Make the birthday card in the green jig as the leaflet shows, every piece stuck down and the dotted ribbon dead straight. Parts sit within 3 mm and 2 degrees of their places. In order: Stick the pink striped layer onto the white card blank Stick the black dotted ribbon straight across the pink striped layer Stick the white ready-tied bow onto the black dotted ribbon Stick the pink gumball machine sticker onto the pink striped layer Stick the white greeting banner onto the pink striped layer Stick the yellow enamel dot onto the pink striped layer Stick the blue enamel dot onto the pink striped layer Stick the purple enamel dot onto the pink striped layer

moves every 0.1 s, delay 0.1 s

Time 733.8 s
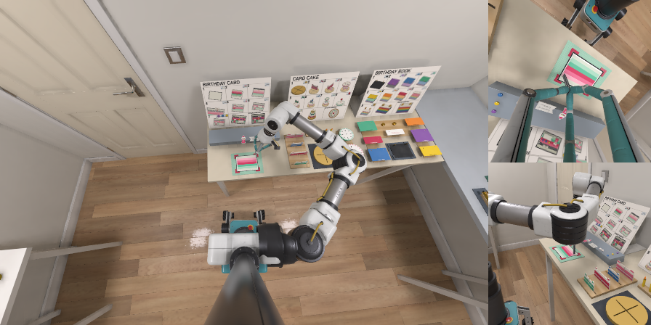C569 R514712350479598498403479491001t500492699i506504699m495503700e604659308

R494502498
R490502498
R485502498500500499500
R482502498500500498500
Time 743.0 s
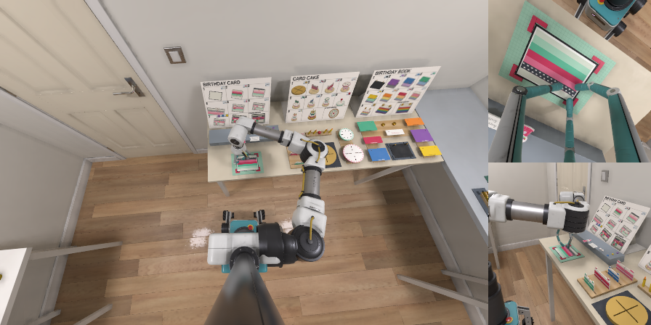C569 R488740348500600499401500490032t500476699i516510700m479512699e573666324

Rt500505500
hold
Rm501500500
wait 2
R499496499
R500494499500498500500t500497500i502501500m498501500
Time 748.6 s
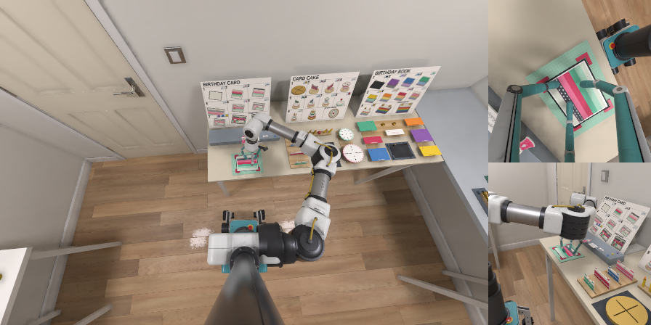C569 R506739346501599485418492444049t500469699i527515700m473516699e586666319

Rm499500500
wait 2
R499500499
R500496499
R501489502500499500500m498500501
R503482506501497500500t500502501i497499500m501499501
R508474516502492501500t500508500i492496500m507496500
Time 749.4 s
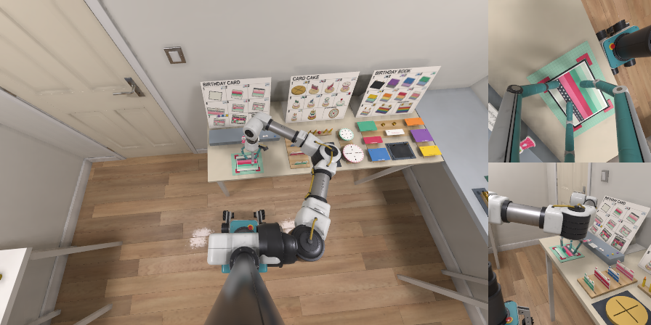C569 R507737347501599485418492443050t500469700i527515700m472516700e586665319

R515471528504487501500t500512500i489494500m511494500
R522470541505482502500t500504499i497498499m504498499
R526472549506479502500t500504499i496498499m505497499
R528478553507478502500t500503500i498499500m503498500
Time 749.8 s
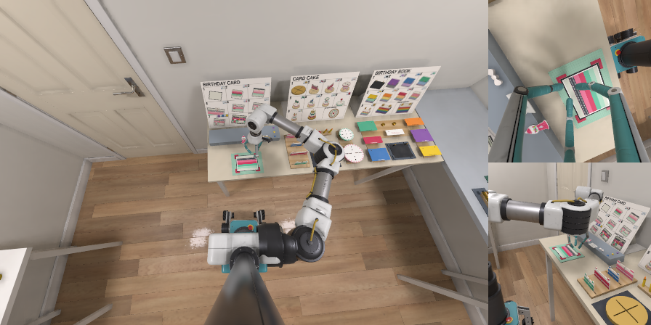C569 R513728358501599489429493430031t500478699i518511699m481511699e587660319

R529486555507478502500t500503500i496497500m504498500
R529493555507479501500t500502500
R528497552506480501500i499499500m502499500
R523498543505483501500i501501500m500500501
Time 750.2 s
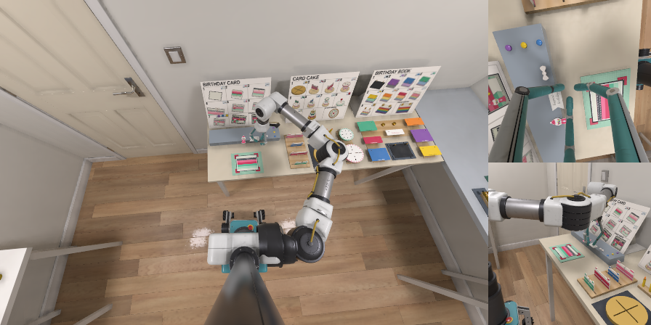C569 R522725376501600496448497415023t500482699i515508699m485509699e588657319

R517498531504488501500m499500500
R510498518503493500500
hold
hold
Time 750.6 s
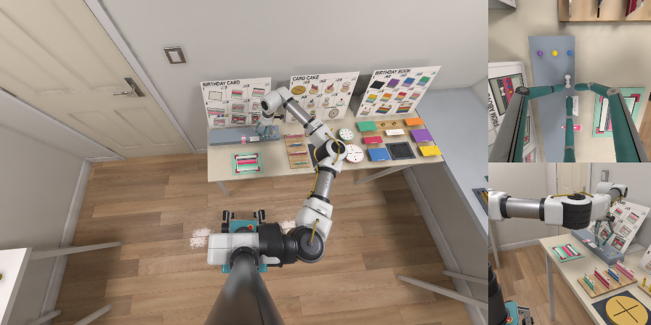C569 R527725385500600499457499410024t500482699i516509699m484509699e587656319

R500499500
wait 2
R499503499
R499507499
R499512500
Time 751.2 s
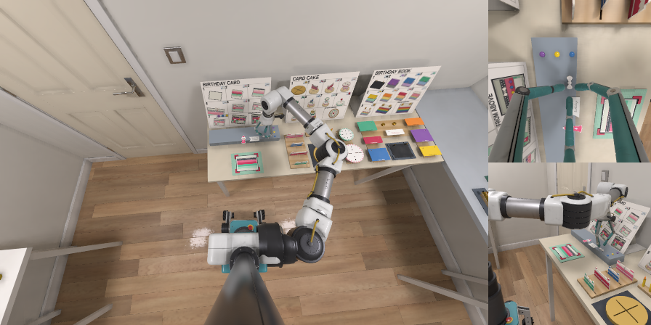C569 R527726385500600500457500410024t500482699i516509699m484509699e587656319

R499515500
R499515500
R499513499
hold
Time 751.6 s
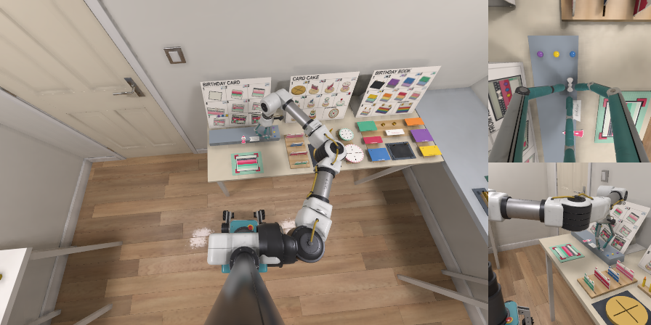C569 R527730385500600499457500410024t500482699i516509699m484509699e587659319

hold
hold
Rt500504501i497498501m503499501
hold
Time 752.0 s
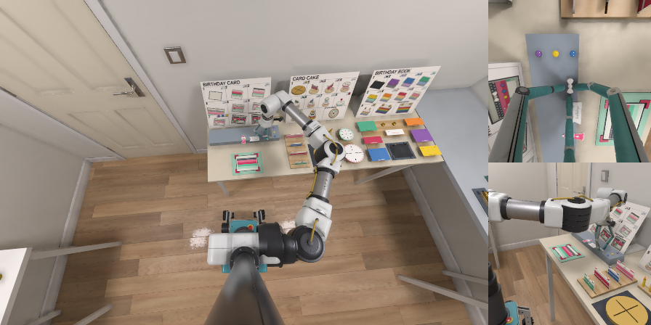C569 R527732385500600500457500410024t500482699i516509699m484509699e587659319

Rt500504500i496498500m504498500
R500501499500500500500t500506500i495497500m505497500
Rt500506500i495497500m505497500
Rt500505500m504498500
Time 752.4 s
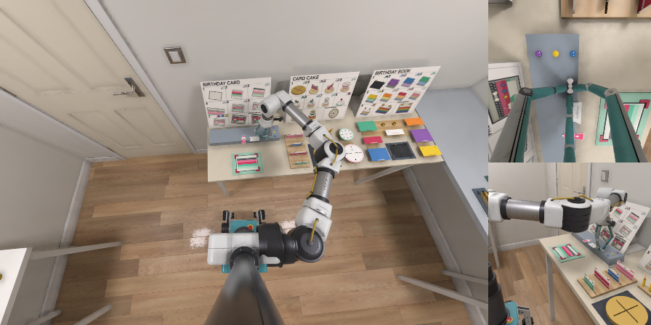C569 R527731386500600500457500410012t500489700i511507700m489506699e587659319

R499500499t500501500i500499500m505498500
R499499499t500503499i497498499m503499499
R499496499t500504498i495497498m504498498
R500492499m503498498
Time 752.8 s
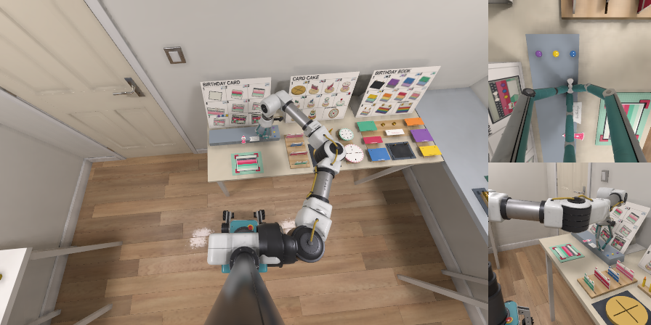C569 R527731385500600500457500410009t500491700i511506700m491505700e587659319

R499488499
R499486499
R499489499
hold
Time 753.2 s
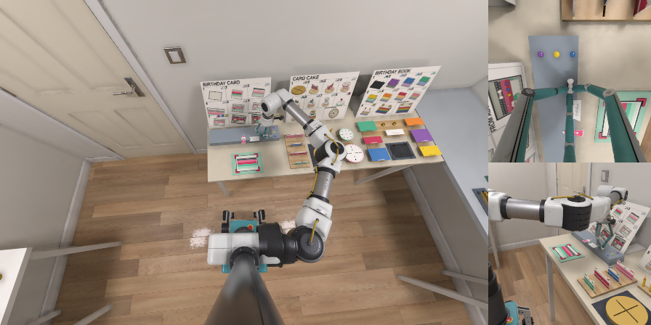C569 R527728385500600500457500410008t500491699i510507700m491505699e587657319

hold
hold
hold
R494498492
R489499485
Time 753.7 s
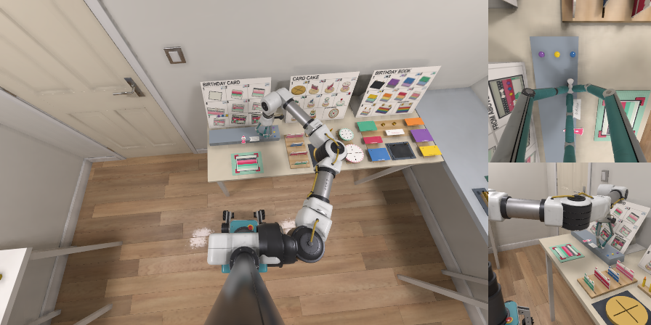C569 R527727385500600500457500410008t500491699i510507700m491505699e587657319

R480499473
R473499463
R466499454e504500498
R462499449
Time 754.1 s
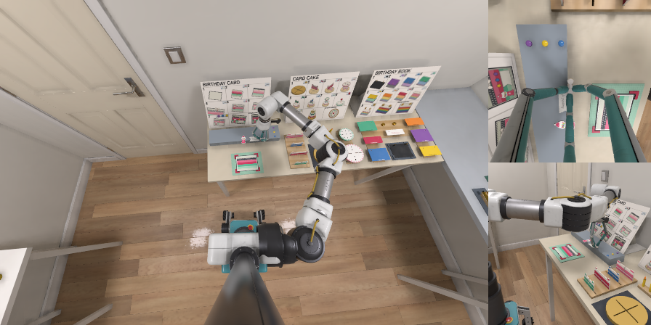C569 R519727375500600500457500410008t500491699i510507700m491505699e588658319

R462502448
R463506449
R464513451
R466520455
